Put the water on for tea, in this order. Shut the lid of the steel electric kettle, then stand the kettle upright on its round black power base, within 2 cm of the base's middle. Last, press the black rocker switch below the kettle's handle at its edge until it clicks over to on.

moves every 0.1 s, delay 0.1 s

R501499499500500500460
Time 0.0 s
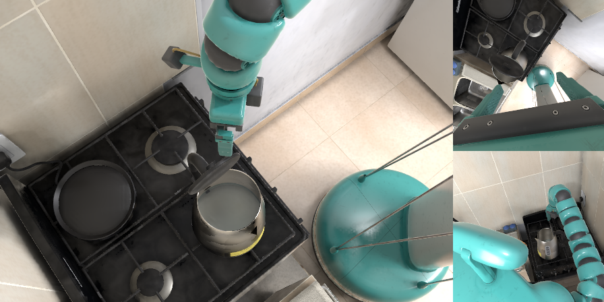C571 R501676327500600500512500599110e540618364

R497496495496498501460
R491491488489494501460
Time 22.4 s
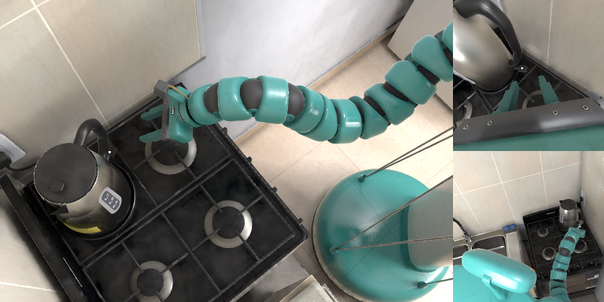C571 R457736347423564499499501600042e554723344

R522475485
R513484491
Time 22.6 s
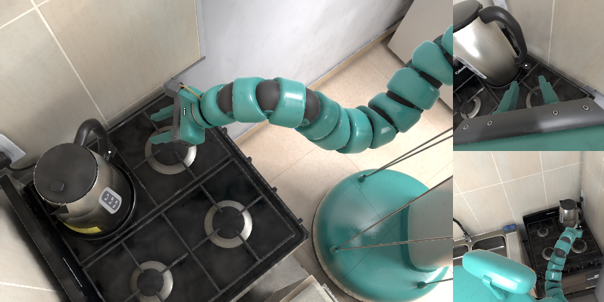C571 R462731344423564499500501600042e557720338

R506492495
hold
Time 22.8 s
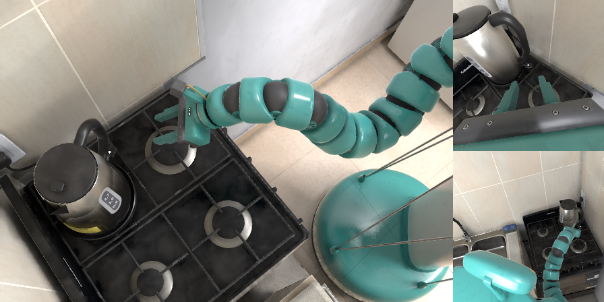C571 R463729343423564500500500600042e557719337

hold
hold
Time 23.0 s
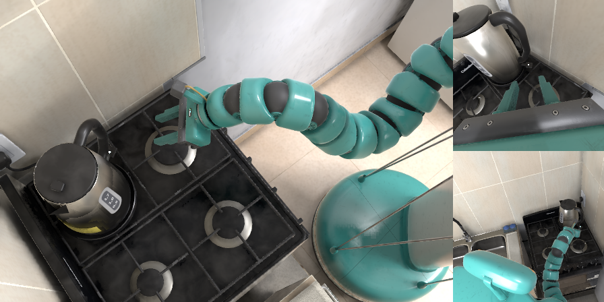C571 R463729343423564500500500600042e558719337

hold
hold
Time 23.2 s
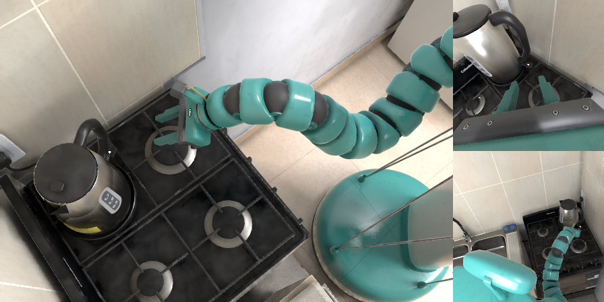C571 R463729343423564500500500600042e558719337

hold
hold
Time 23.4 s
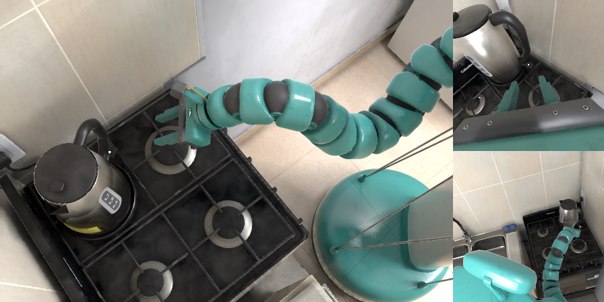C571 R463729343423564500500500600042e558719337

hold
hold
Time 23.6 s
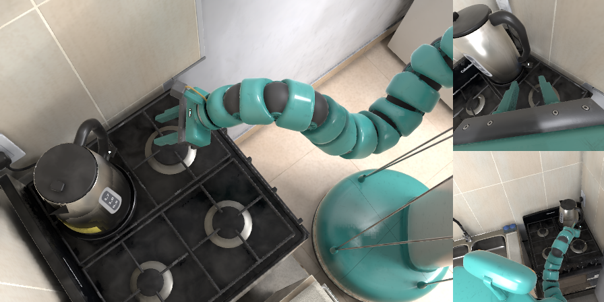C571 R463729343423564500500500600042e558719337

done
